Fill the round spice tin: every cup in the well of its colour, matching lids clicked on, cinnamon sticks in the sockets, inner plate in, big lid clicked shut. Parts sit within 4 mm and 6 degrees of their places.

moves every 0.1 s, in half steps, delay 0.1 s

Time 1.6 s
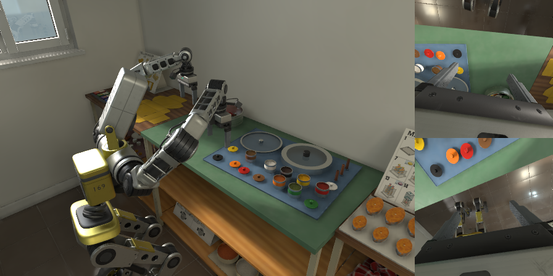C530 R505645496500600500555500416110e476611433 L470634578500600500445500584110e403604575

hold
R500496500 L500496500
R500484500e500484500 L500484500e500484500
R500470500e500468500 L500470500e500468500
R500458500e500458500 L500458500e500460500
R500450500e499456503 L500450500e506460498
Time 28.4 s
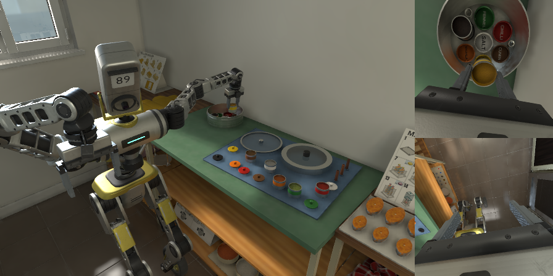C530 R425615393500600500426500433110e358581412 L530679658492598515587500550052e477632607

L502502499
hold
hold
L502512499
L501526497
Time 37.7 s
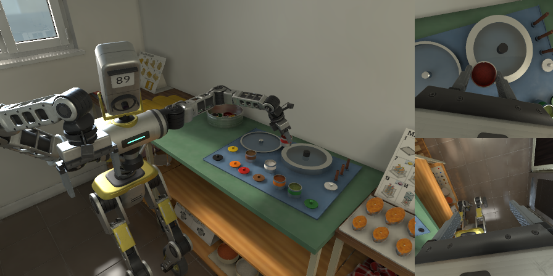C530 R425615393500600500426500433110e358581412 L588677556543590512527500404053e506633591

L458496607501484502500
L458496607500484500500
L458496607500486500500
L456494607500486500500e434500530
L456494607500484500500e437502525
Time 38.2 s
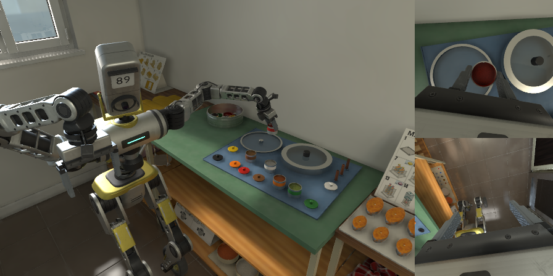C530 R425615393500600500426500433110e358581412 L577676585540590517540500408053e488631603

L455496606500484500500e443500520
L455494604501486502500e448500515
L453496604501486502500e449502513
L453496604502484499500e450502510
L453494604502484499500e457500507
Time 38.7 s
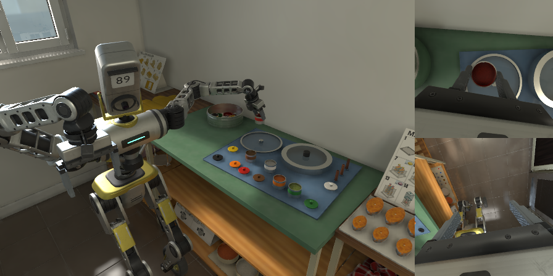C530 R425615393500600500426500433110e358581412 L564675614537590523552500415053e472632608

L451494605500486500500e466504506
L451494605500486500500e467504503
L451496605500484500500e475500502
L450494603500484500500e486502502
L449494602500486500500e489500500
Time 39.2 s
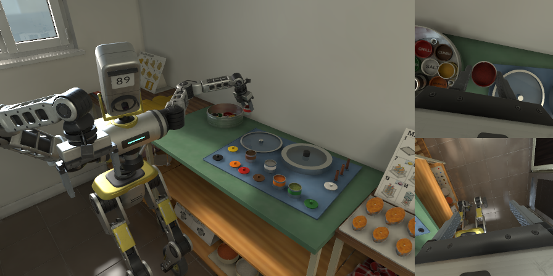C530 R425615393500600500426500433110e358581412 L551674643534590528564500423053e463633609

L449496602502486499500e498502501
L449496600503484501500
L451500594503486501500
L460508580502488499500
L472516557500492500500
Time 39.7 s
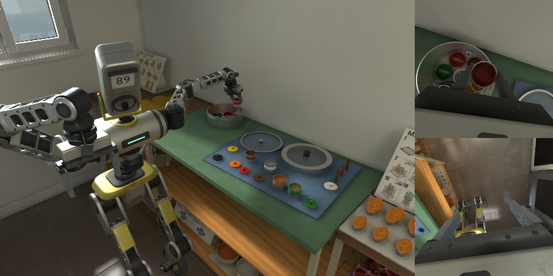C530 R425615393500600500426500433110e358582412 L537673670530590532573500432053e464633609

L485520530500496500500
L496514510
L499508503
L500502500
hold
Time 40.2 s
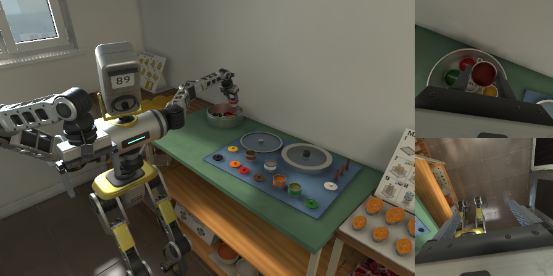C530 R425615393500600500426500433110e358582412 L533677678529590533576500435053e466634609

hold
B495500499
B483500497
B468500494
B459500491
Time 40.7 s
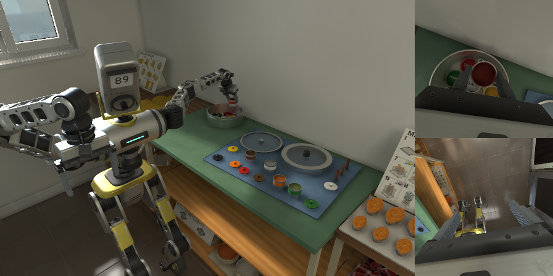C530 R421615396500600500425500434110e356582414 L532677680529590533576500435053e465634611

B462500492
B474500495
hold
hold
hold
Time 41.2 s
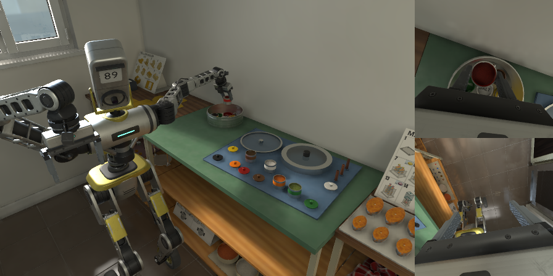C530 R409615407500600500424500435110e343582427 L525677689530590532574500433053e457634621

hold
hold
hold
hold
L498512501
L499530503
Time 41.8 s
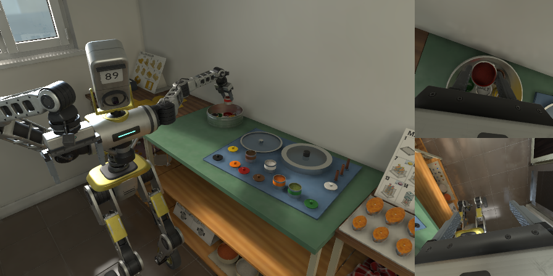C530 R410615406500600500424500435110e344582426 L526677688529590533574500433053e457634621

L499554503
L498570501
L498566501
L500552500
L500536500
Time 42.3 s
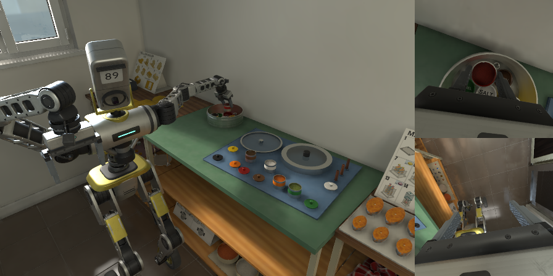C530 R410615406500600500424500435110e344582427 L525691689530590533574500433053e457641621

L500526500
L500520500
L500516500
hold
hold
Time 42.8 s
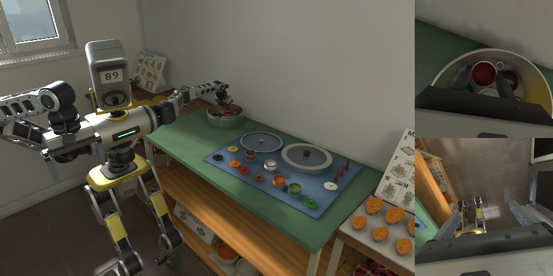C530 R410615406500600500424500435110e344582427 L525698689530590533574500433053e458645620

hold
L500500500500500500510
L500500500500500500508
hold
hold
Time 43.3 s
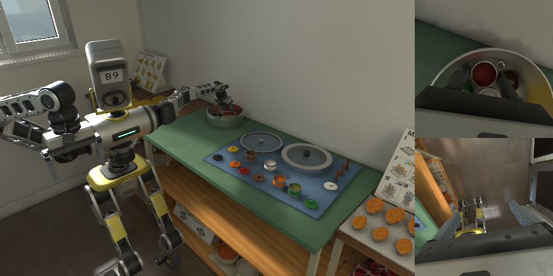C530 R410615406500600500424500435110e344582427 L525699689530590532574500433063e458645620

L500490500
L500474500
L502450490
L510424476e485468506
L520420455499502503500
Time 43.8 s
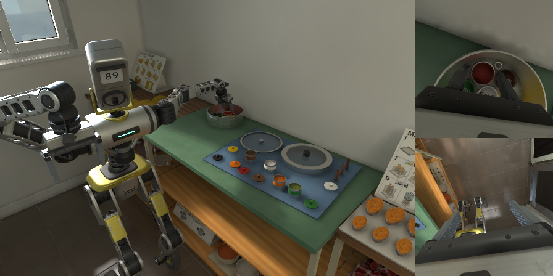C530 R410615406500600500424500435110e344582427 L525693688530590532574500433061e456642621

L533434428
L537456408499502503500
L540476399496504502500
L538492395496504502500
L537502393e502496499
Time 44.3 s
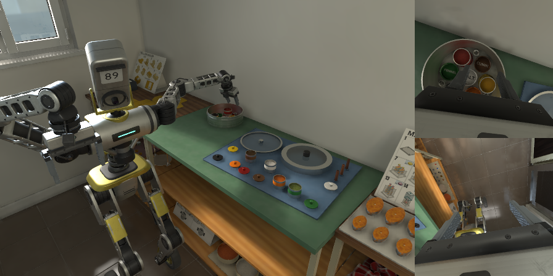C530 R410615406500600500424500435110e344582427 L534678668529591531573500432061e452633621

L535506392497504503511e513502499
L531506389
L528508391496504502500
L525508390496504502500
L523506389497504503500e533502495
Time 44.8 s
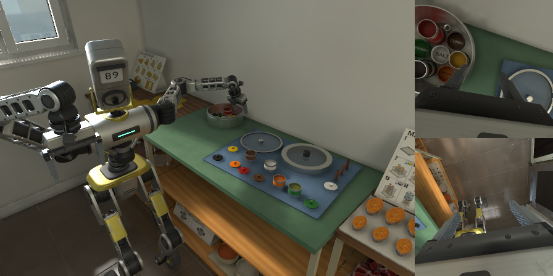C530 R410615406500600500424500435110e344581426 L542678641528592529571501430072e455631621

L520508387497504503500
L518508388496504502500
L514506388497502503500
L511506387497502503500
L509508388497504503500e550506485
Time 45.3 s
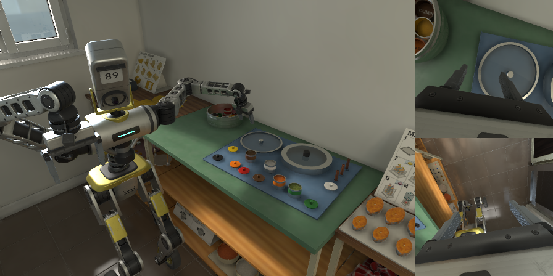C530 R410615406500600500424500435110e344581427 L547681608527593526569501427072e465631619

L505508387496504502500e556508479
L504506386496504502500e557504476
L500506387497504503500e563506469
L498506388497504503500e567510463
L493510390497504503500
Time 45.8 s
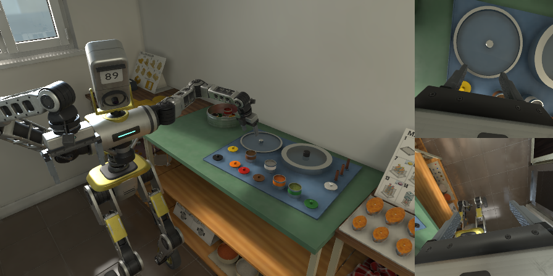C530 R410615406500600500424500435110e344582427 L549682577525594523566500425072e481632613

L492512393
L493516412496502502500
L494522440
L495524467
L499516487
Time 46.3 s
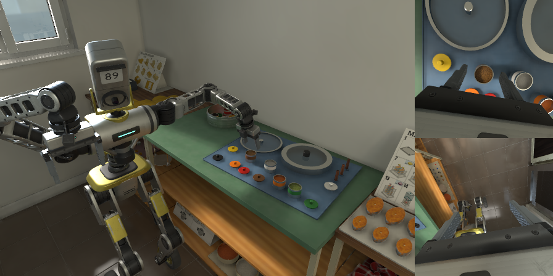C530 R410615406500600500424500435110e344582427 L547686552524595520565500424072e495634602

L501508497
hold
hold
hold
L498512501
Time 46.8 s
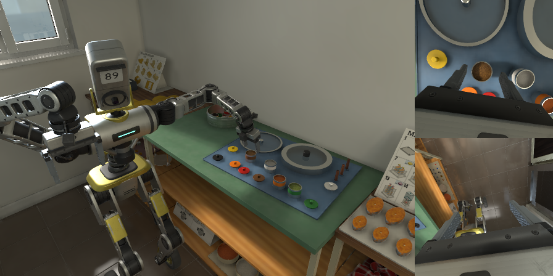C530 R410615406500600500424500435110e344582427 L547689551524595520565500424072e496634602

L496526500501502502500
L496536500
L498538501500500500500
L500532500
L500520500
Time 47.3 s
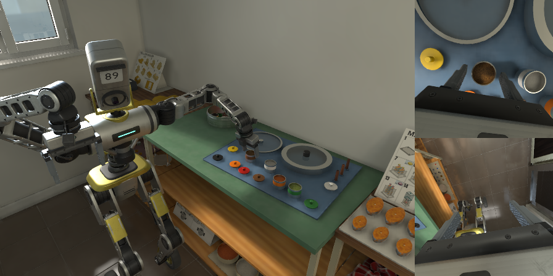C530 R410615406500600500424500435110e344582427 L546696551523595520564500423072e497634601

hold
L500502500
hold
L500500500500500500472
hold
hold
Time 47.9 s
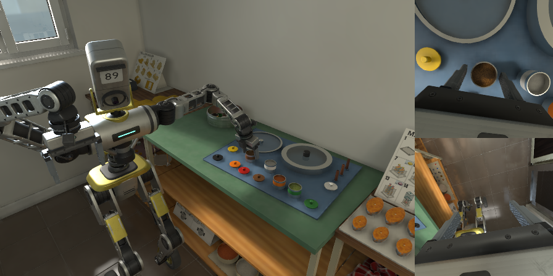C530 R410615406500600500424500435110e344582427 L546698551524595520564500423072e497634601

hold
L500492500
L500476500
L499454513
L497434538
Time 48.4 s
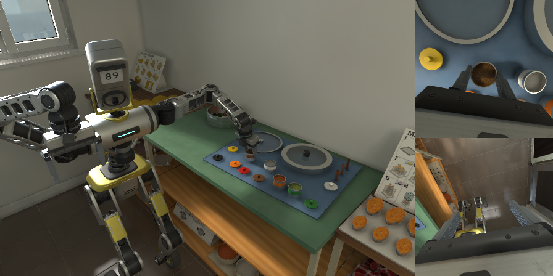C530 R410615406500600500424500435110e344582427 L546695551523595520564500423053e497634601

L494432563
L494446583e442500544
L493462596
L492476605
L491484608
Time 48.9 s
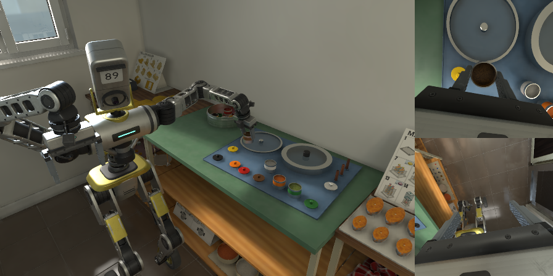C530 R410615406500600500424500435110e344582427 L544680571524595520564500423053e483632611

L493490607
L493492607e435504525
L491494608
L491496608
L491494608
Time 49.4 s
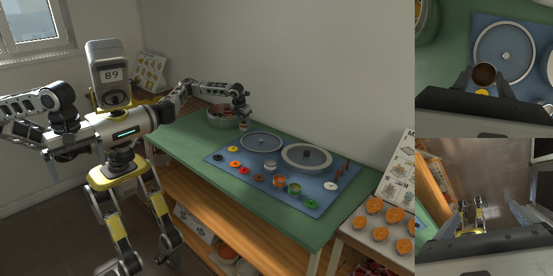C530 R410615406500600500424500435110e344581426 L542678601524595520564500423053e465632619

L492494605e462502507
L492494605e474504505
L493494607e482506503
L491492608e484506503
L490494606
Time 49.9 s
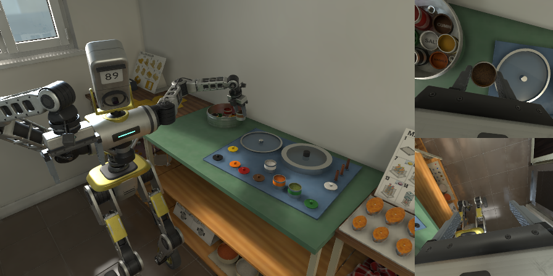C530 R410615406500600500424500435110e344582427 L540677630523595520564500423053e456632621

L490494606
L493494607
L493494607
L493498603
L494500598
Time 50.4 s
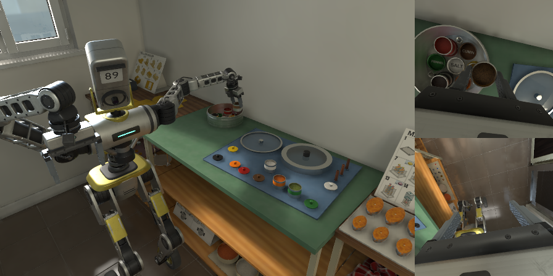C530 R410615406500600500424500435110e344581426 L538675656524595519564500423053e458632621

L495506580
L497516555
L499518529
L502514510
L503508501
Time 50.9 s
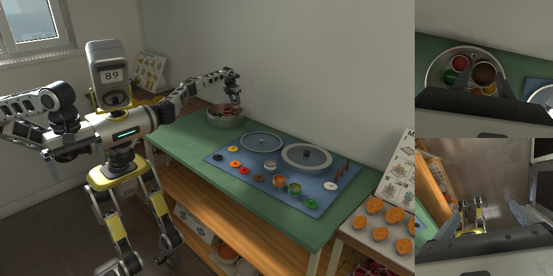C530 R410615406500600500424500435110e344581426 L536678675524595520564500423053e467633618

hold
hold
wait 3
L501498497
hold
hold
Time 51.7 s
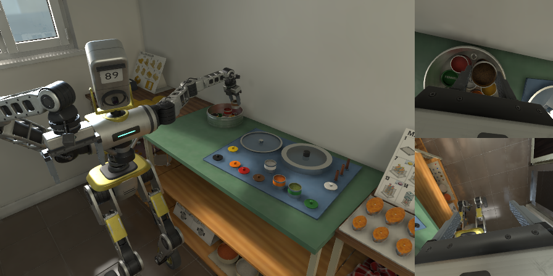C530 R410615406500600500424500435110e344581426 L537679675524595520564500423053e468633618

hold
L500512500
L501528502
L501550502e504532498
L502564499
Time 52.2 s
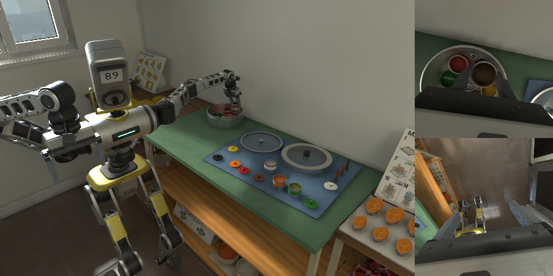C530 R410615406500600500424500435110e344581426 L537683675524595520564500423053e468634618

L502560499
L498546501
L498532501
L500524500
L500518500
